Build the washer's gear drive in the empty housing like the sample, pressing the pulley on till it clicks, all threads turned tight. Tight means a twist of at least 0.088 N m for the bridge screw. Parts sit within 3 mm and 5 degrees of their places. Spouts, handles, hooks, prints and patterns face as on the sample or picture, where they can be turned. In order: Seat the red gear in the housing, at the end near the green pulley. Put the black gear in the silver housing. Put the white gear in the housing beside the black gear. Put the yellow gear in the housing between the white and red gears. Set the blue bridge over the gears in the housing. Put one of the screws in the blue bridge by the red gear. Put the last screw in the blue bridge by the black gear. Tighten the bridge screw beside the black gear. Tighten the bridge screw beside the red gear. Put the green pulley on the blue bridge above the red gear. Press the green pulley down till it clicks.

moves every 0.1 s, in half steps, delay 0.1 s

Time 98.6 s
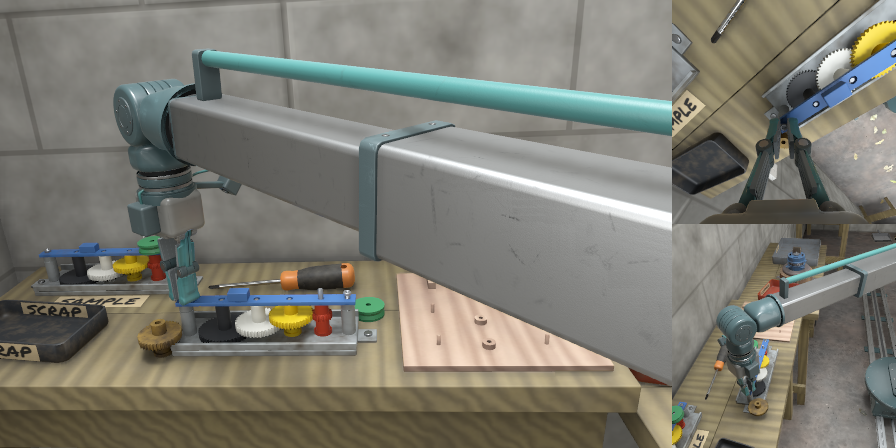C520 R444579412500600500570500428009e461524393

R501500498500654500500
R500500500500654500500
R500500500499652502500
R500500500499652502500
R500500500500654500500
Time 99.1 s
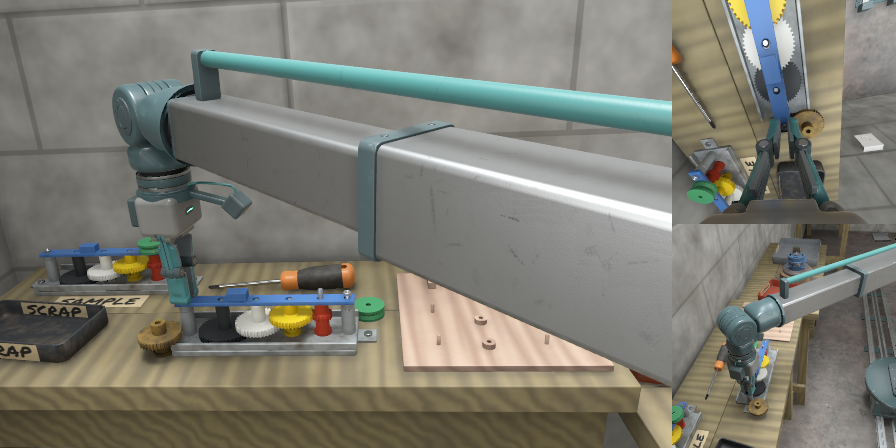C520 R444579412500600500469500405009e461524393

R500500500500654500500
R500502500500646500500
R500502500500606500500
hold
hold
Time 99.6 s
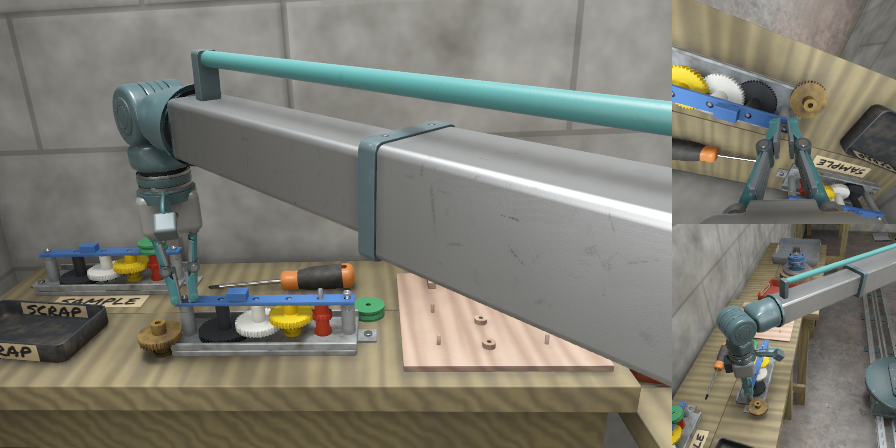C520 R444579412500600500403500477008e461524393

hold
R500502500500502500500
hold
hold
R500502500500542500500
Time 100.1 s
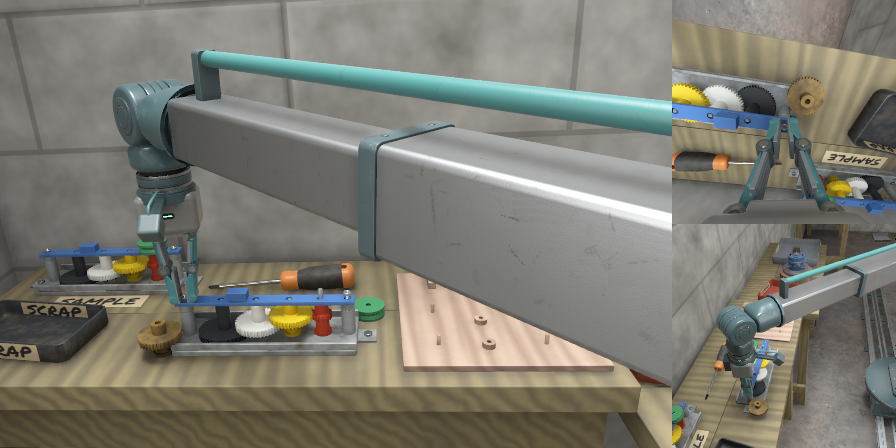C520 R444579412500600500401500487008e461524393

R500502500500586500500
R500502500500620500500
R500502500500632500500
R500502500500636500500
R500502500500638500500
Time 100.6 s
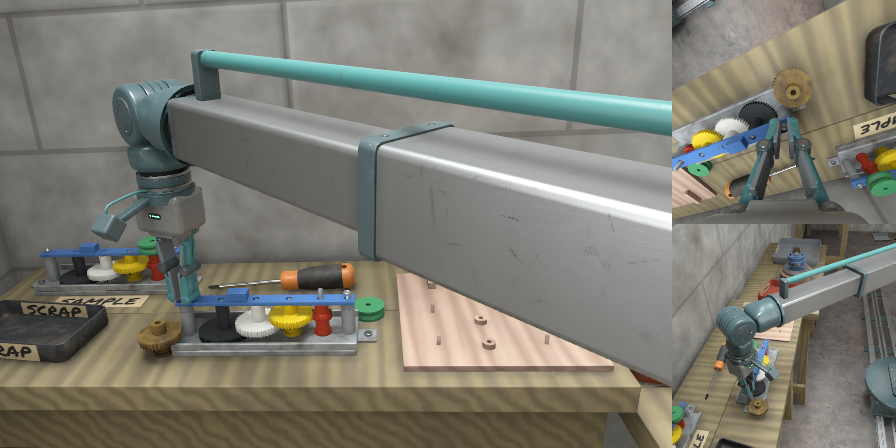C520 R444579412500600500413500550008e461524393

R500502500500638500500
R501502498500636500500
R501502498500636500500
R501502498500636500500
R501502498500638500500
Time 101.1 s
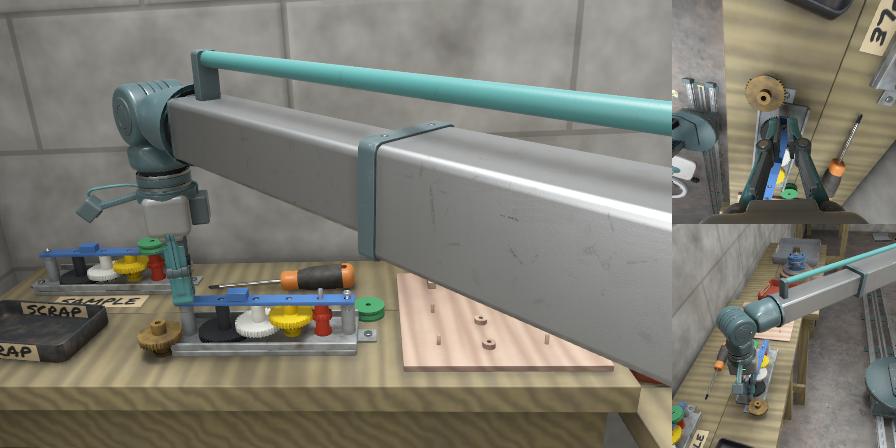C520 R444579412500600500493500600008e461524393

R501500498500630500500
R501500498500594500500
R501502498500552500500
hold
hold
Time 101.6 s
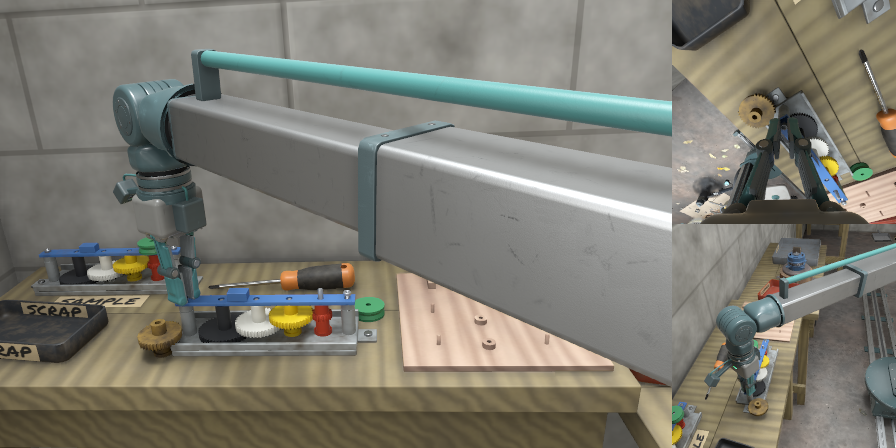C520 R444579412500600500558500581008e461524393

hold
hold
R500500500
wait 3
R500500500500496500510
R501500498500488500506
R501500498500448500500
R500502500500406500500
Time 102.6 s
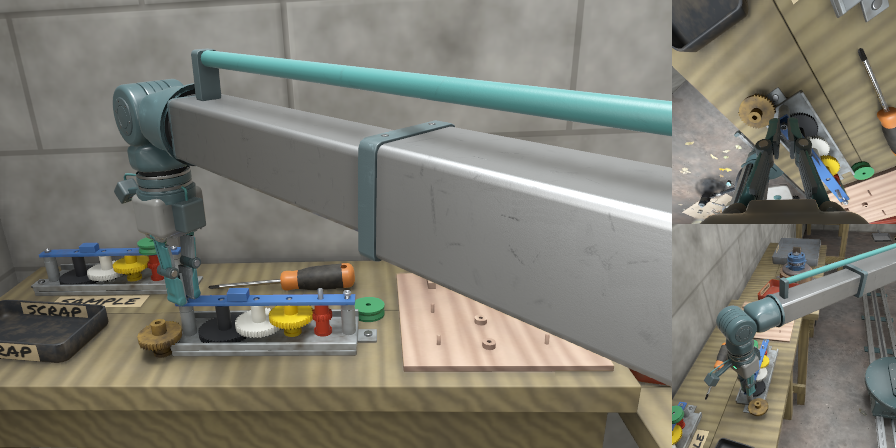C520 R444579412500600500558500582013e461524393

R500502500500374500500
R499502502500360500500
R500500500500356500500
R499500502500354500500
R500500500500354500500
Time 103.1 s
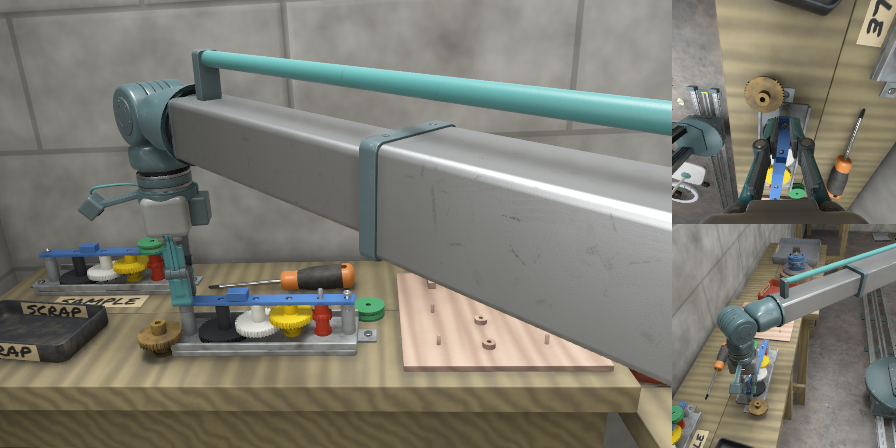C520 R444579411500600500481500598015e461524393

R500500500500352500500
R500500500500352500500
R500500500500354500500
R500500500500354500500
R500500500500354500500
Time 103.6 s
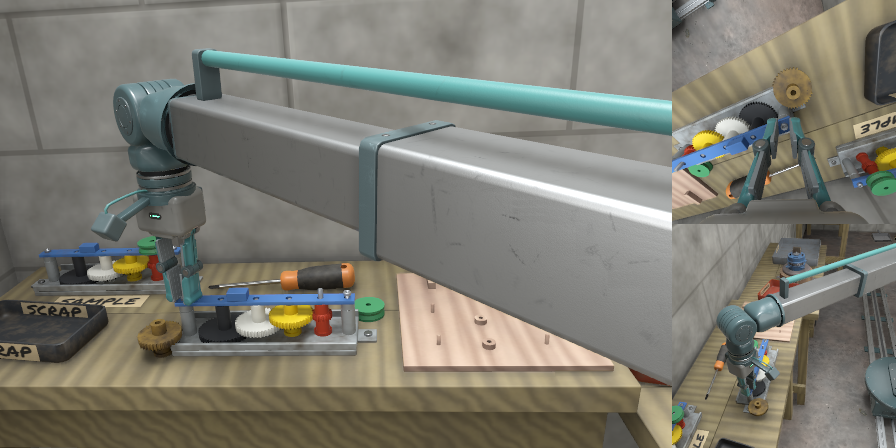C520 R444579412500600500405500532015e461524393

R500500500500354500500
R500500500500354500500
R500500500500354500500
R500500500500354500500
R500500500500352500500
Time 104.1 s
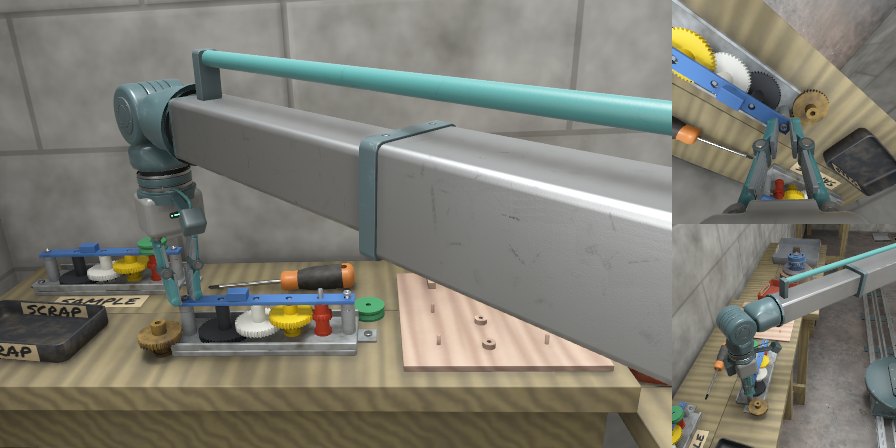C520 R444579412500600500424500435015e461524393

R500500500500352500500
R500500500500354500500
R500500500500354500500
R500500500502354501500
R500500500502354501500
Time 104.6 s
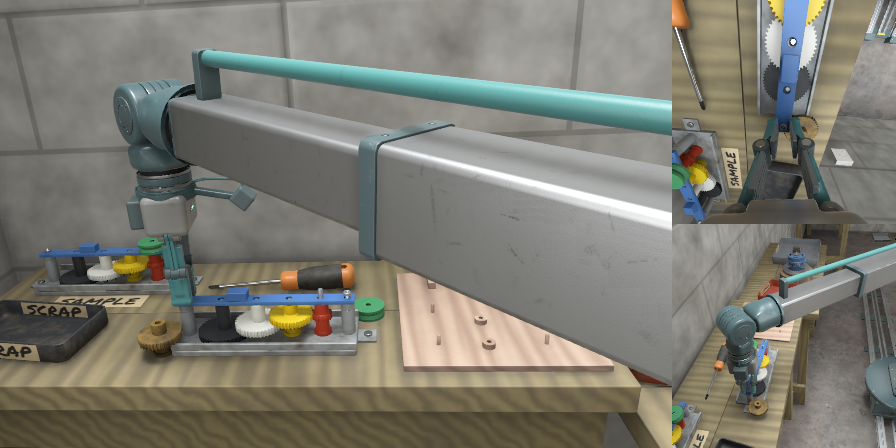C520 R444579412500600500518500402015e461524393

R500500500502354501500
R500500500500354500500
R500500500500354500500
R500500500500352500500
R500500500500352500500
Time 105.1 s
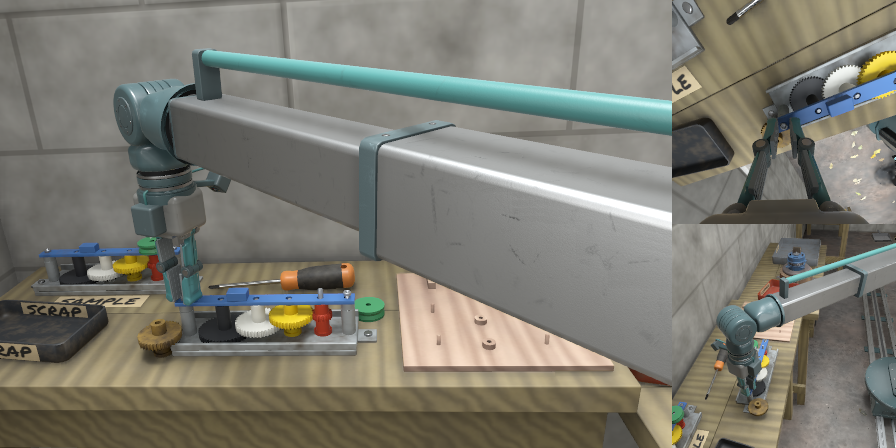C520 R444579412500600500594500466015e461524393

R500500500500360500500
R500500500500400500500
hold
R500498500500480500500
hold
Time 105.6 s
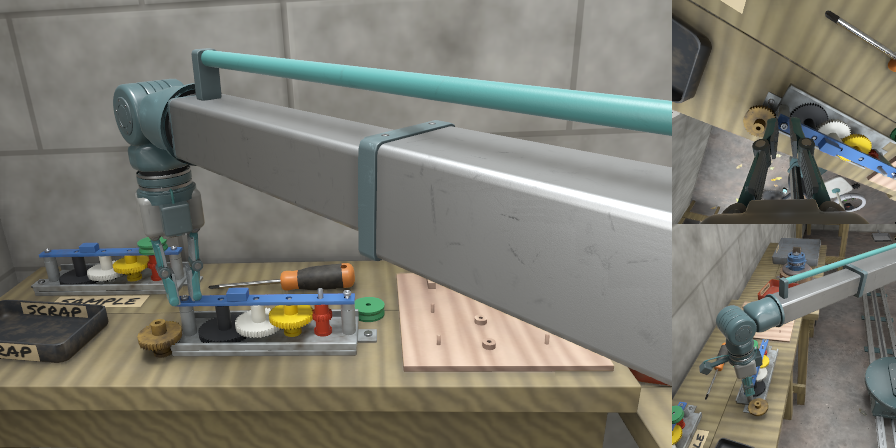C520 R444579412500600500588500547015e461524393

hold
hold
R502502501500502500485
R502502501500514500500
R502502501500554500500
R500500500500598500500
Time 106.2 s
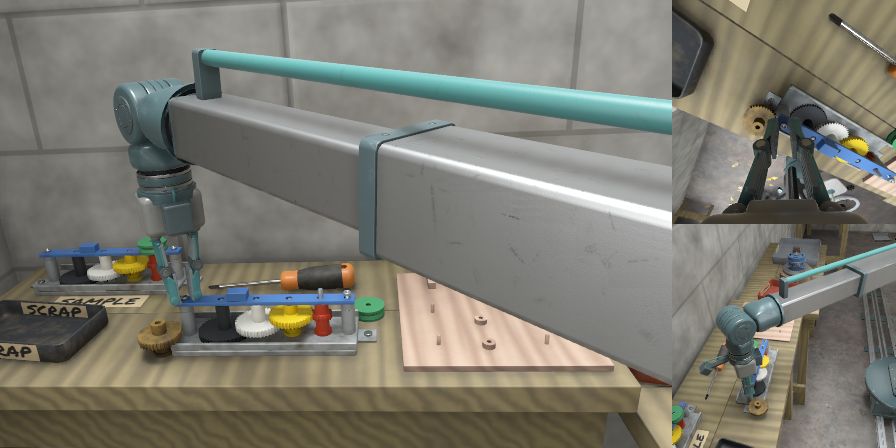C520 R444579412500600500588500548011e461524393

R500500500500632500500
R500500500500646500500
R502500501500652500500
R502500501500654500500
R502500501500654500500
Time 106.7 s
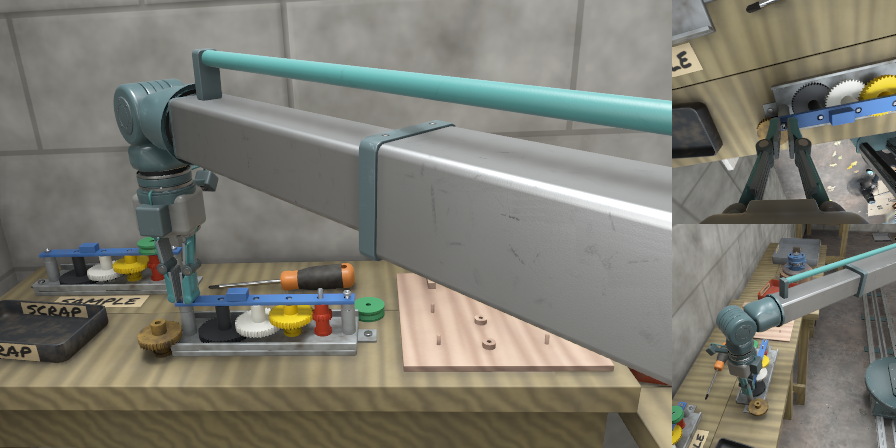C520 R444579412500600500594500465009e461524393

R502500501500654500500
R502500501498654499500
R502500501498654499500
R502500501498654499500
R502502501500654500500
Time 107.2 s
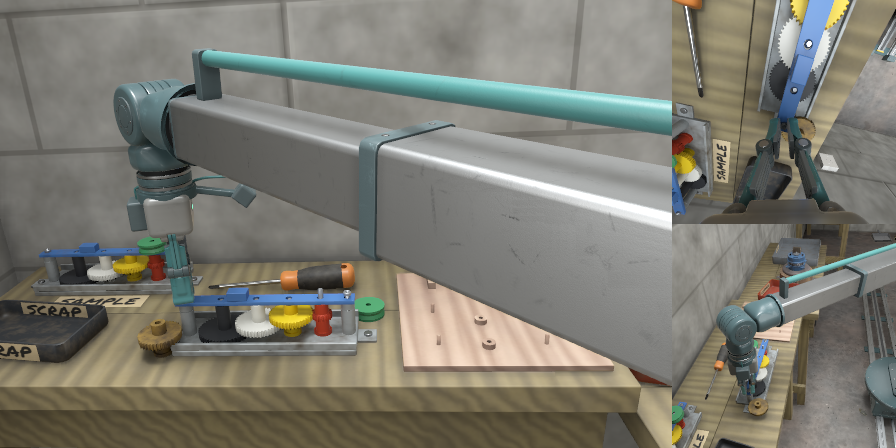C520 R444579412500600500513500401009e461524393

R500502500501654498500
R499502502500654500500
R499502502500656500500
R500502500500648500500
R500502500500606500500
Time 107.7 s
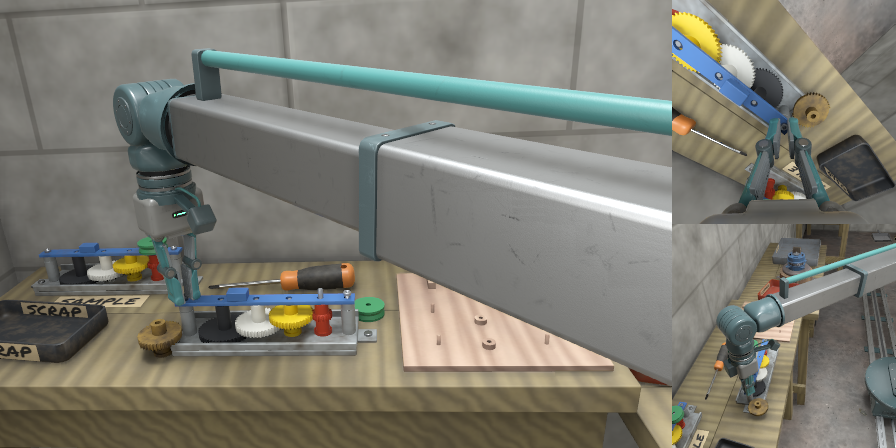C520 R444579412500600500418500443009e461524393

R500502500500558500500
hold
R502502501500508500500
hold
hold
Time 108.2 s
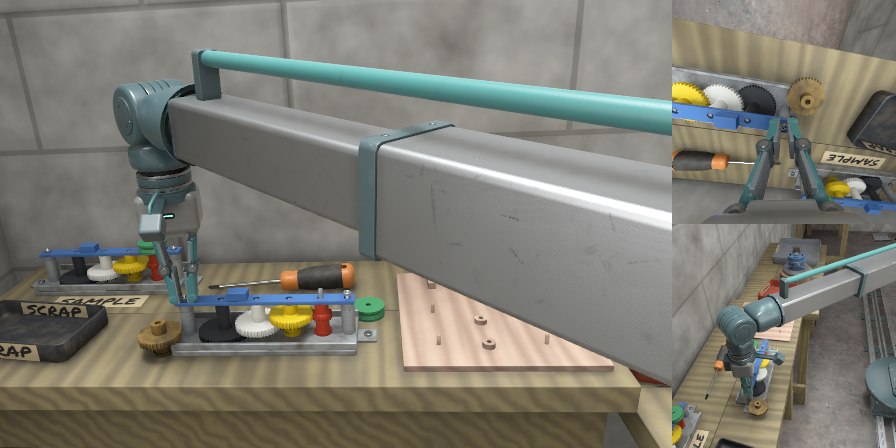C520 R444579412500600500401500486009e461524393

hold
R502502501500530500500
R500502500500558500500
R500502500500580500500
R500502500500588500500
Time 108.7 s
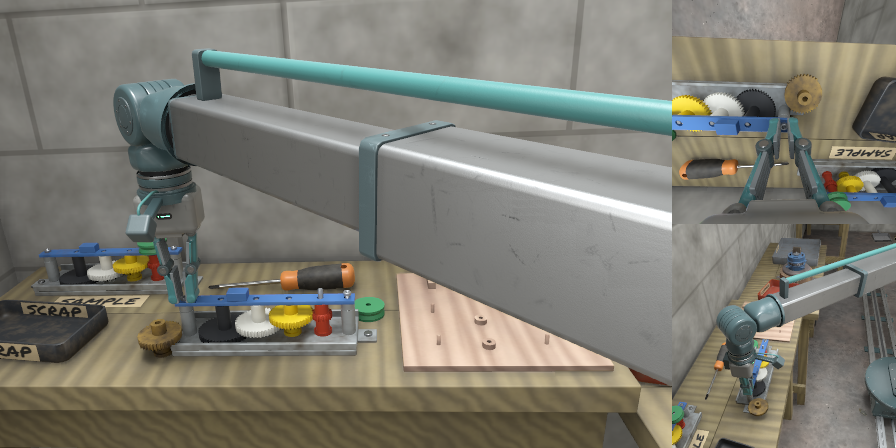C520 R444579412500600500400500505009e461524393

R502502501500588500500
R502502501500586500500
R500502500500576500500
R500502500500562500500
R500502500500546500500
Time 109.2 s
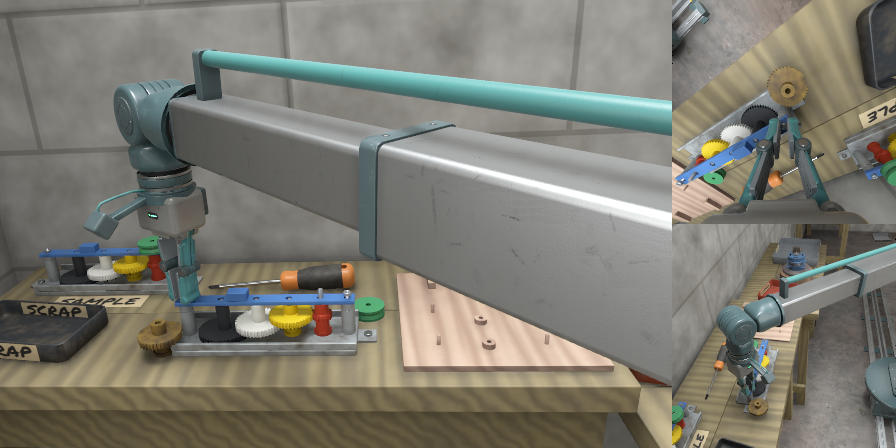C520 R444579412500600500420500559009e461524393

R500502500500534500500
R500502500500526500500
R500502500500518500500
R500502500498512499500
hold
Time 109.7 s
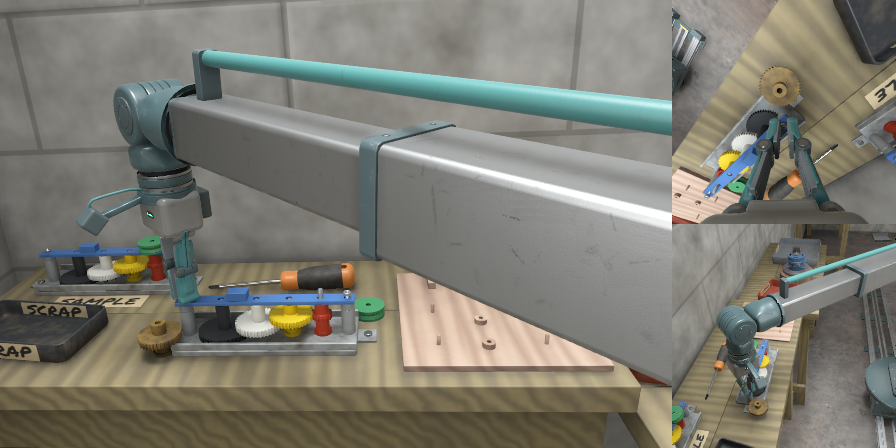C520 R444579412500600501434500575008e461524393

hold
R500502500500500500500
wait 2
R500502500500508500500
R500502500500520500500
R500502500500544500500
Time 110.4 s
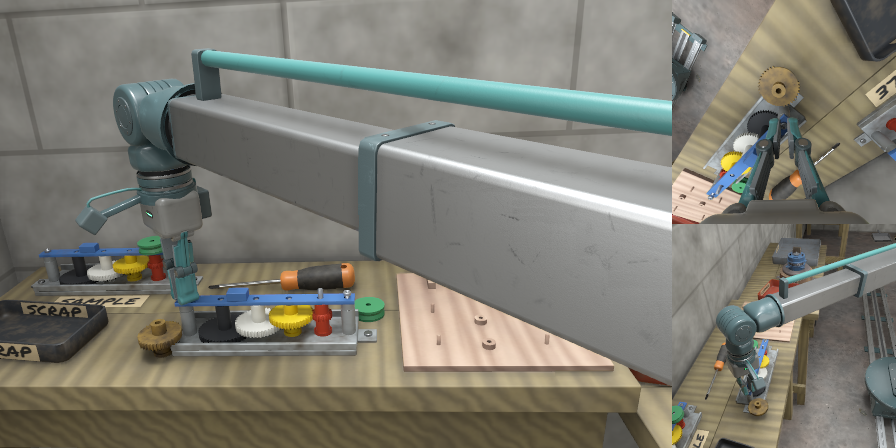C520 R444579412500600500437500578008e461524393

R500502500500562500500
R498502499500566500500
R498502499500560500500
R498502499500546500500
R500502500500534500500
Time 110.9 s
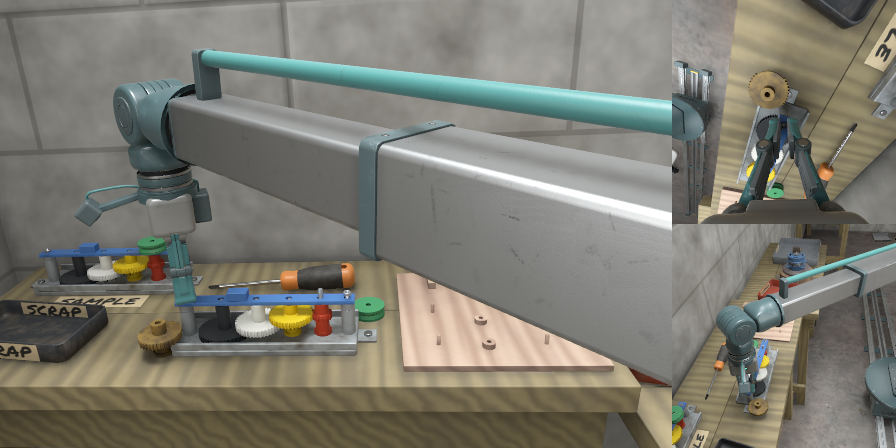C520 R444579412500600500472500596009e461524393

R500502500500524500500
R500502500500518500500
hold
hold
hold
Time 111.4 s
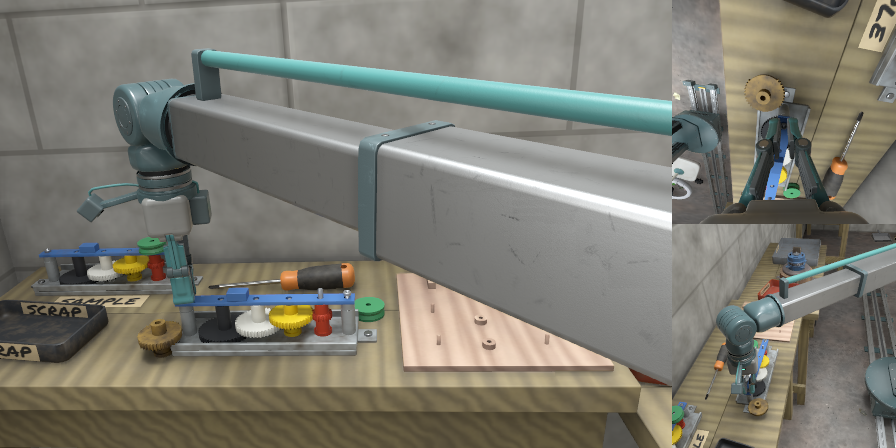C520 R444579412500600500486500599008e461524393

hold
R500502500500502500510
R500502500500500500508
hold
hold
hold
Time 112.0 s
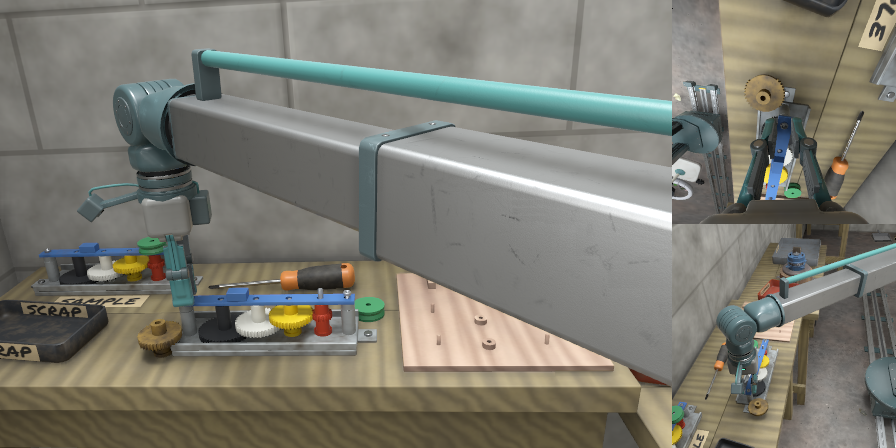C520 R444579412500600500487500599017e461524393

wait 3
R500486500500492500500
R500470500500480500500
R504456501500448500500
R513454499500416500500
R532466499500390500500
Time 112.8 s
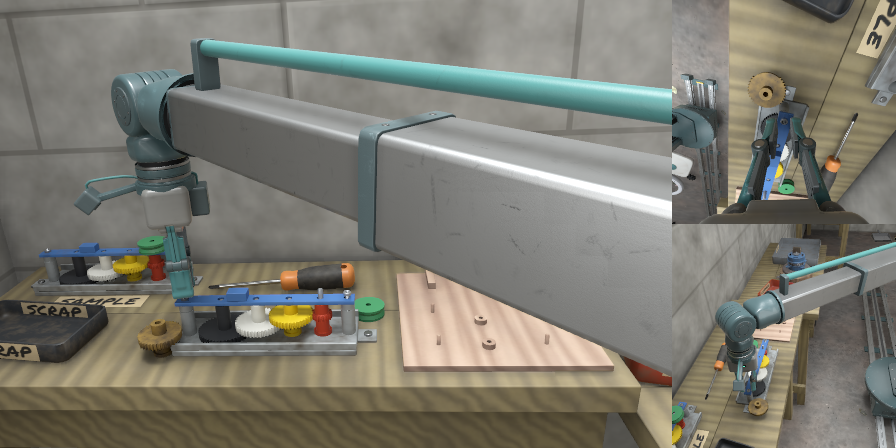C520 R444576412500600500476500597017e461520393

R550478497500376500500
R564490497500370500500
R570496495500366500500
R573500495500364500500
R573500495500364500500
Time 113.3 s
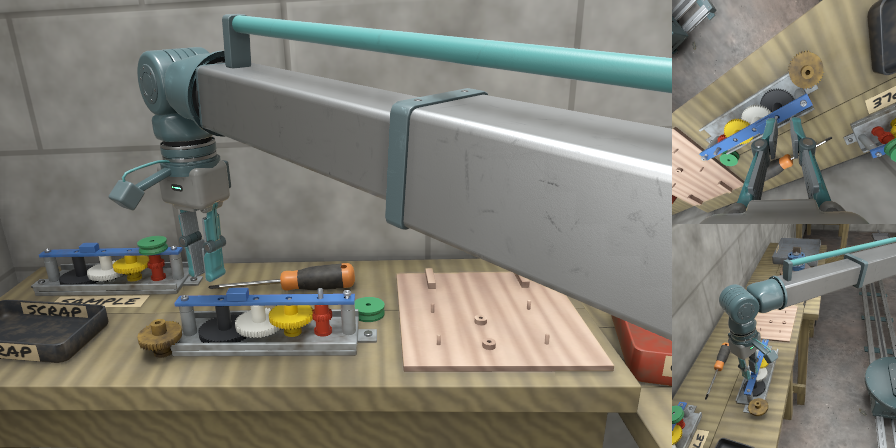C520 R454571411500600500411500546017e471516392

R574500496498366499500
R573500495498366499500
R573500495500366500500
R574500496500366500500
R574500496500364500500
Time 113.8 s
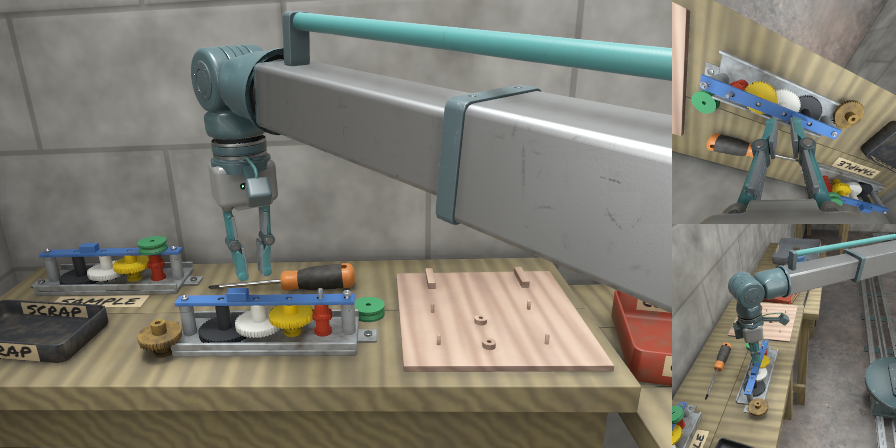C520 R469571410500600500412500453017e485516391

R574500496500364500500
R574500496500364500500
R574500496502366501500
R573500495502366501500
R572502496502370501500
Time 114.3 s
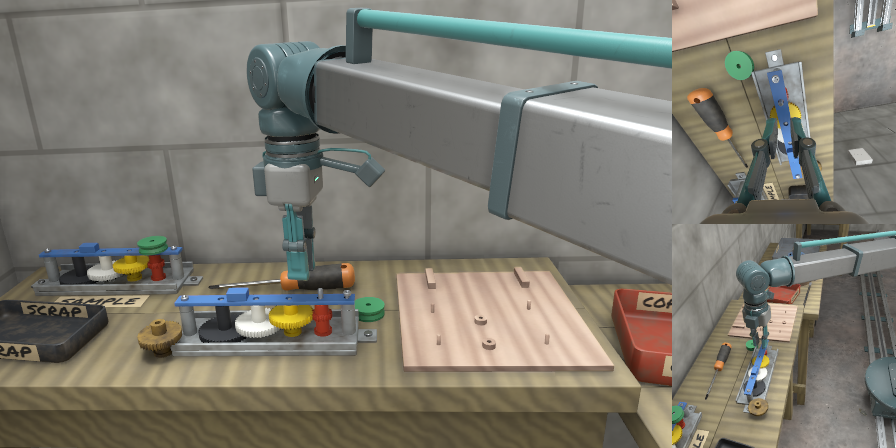C520 R485571409499600499488499401017e499516389

R560510496501388498500
R547520497501414498500
R528532497501448498500
R514540500
R506538499
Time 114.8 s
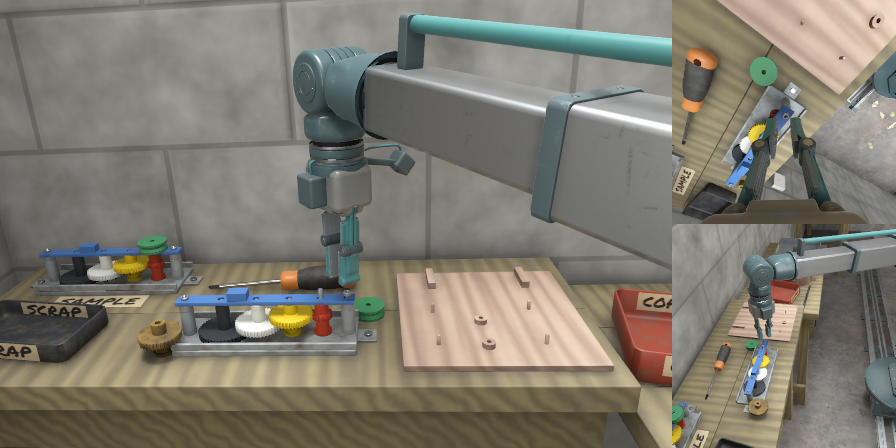C520 R496574408500600500557500418017e510519387

R500530500500498500500
R500518500
hold
hold
hold
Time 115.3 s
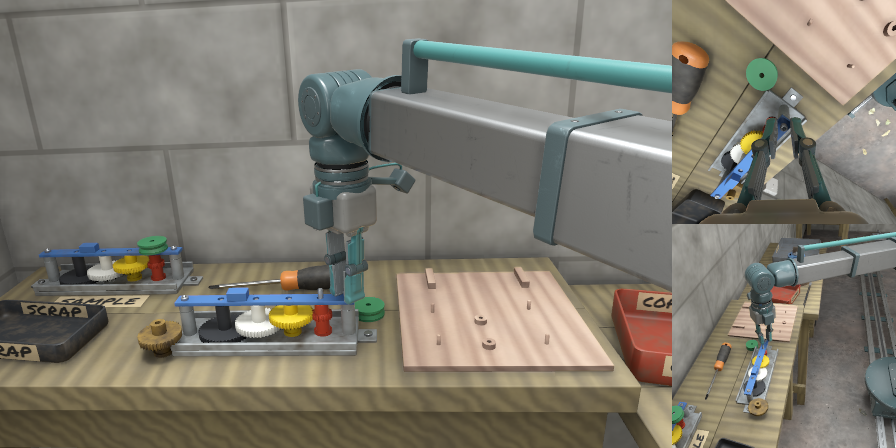C520 R497579408500600500560500420017e511524387

hold
R498500499500502500490
R498500499500512500500
R498500499500552500500
R500500500500594500500
R500500500500626500500
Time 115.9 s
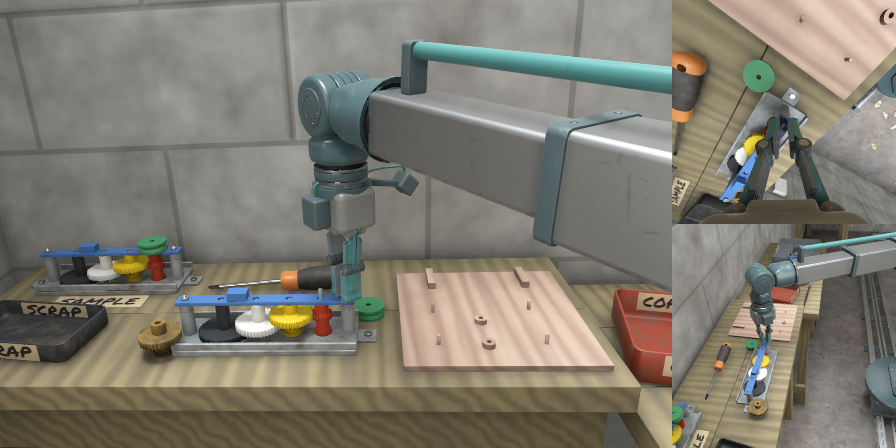C520 R497579408500600500547500412009e510524387

R500500500498640499500
R500500500498644499497
R500500500500646500500
R501500498500646500500
R501500498500646500500
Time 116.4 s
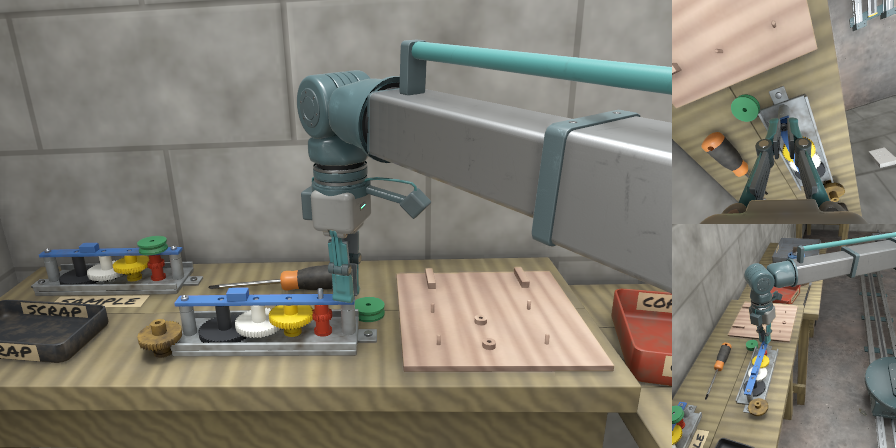C520 R497579408500600500452500412009e510524387

R501500498499646502500
R501500498499646502500
R501500498499646502500
R499500497498646499500
R499500497498646499500
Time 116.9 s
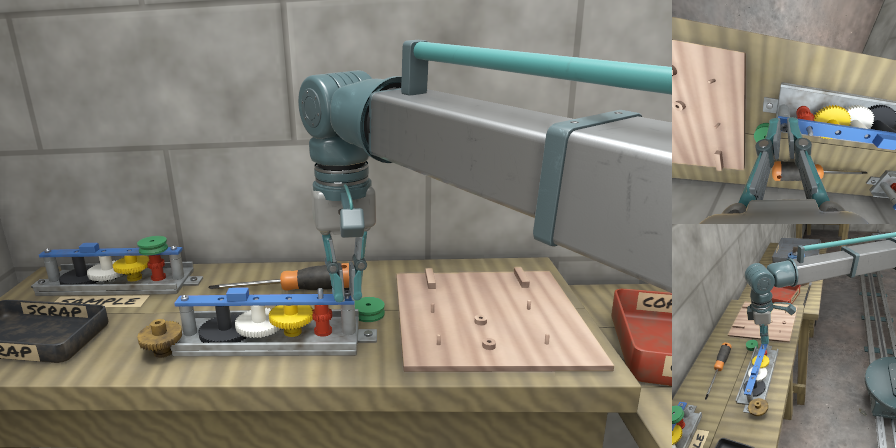C520 R497579409500600500400500496009e511524387

R499500497498646499500
R499500497500646500500
R498500499500648500500
R498500499500648500500
R498500499500646500500
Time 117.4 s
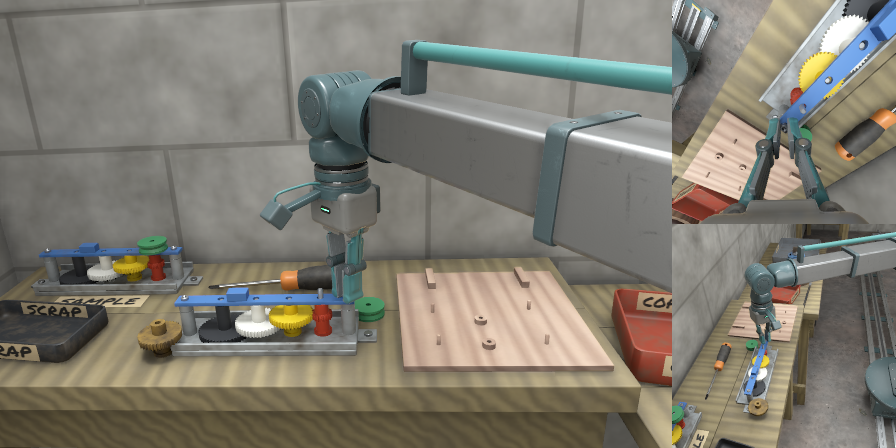C520 R497579408500600500446500584009e510524387

R498500499500646500500
R498500499500646500500
R498500499500646500500
R498500499499640502500
R498500499500600500500
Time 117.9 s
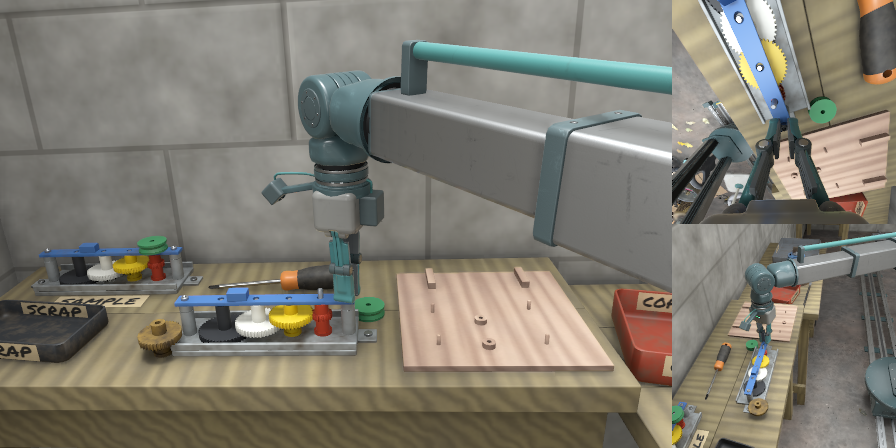C520 R497579408500600500545500589009e510524387

R498500499500556500500
hold
hold
hold
hold
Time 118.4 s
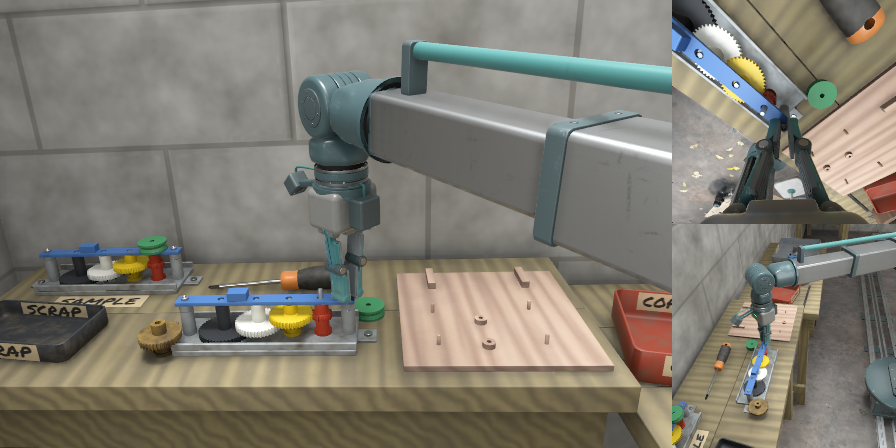C520 R497579408500600500573500568009e510524387

R500500500500496500506
R500500500500486500500
R500500500500448500500
R499500502500406500500
R500500500500374500500
R500500500500360500500
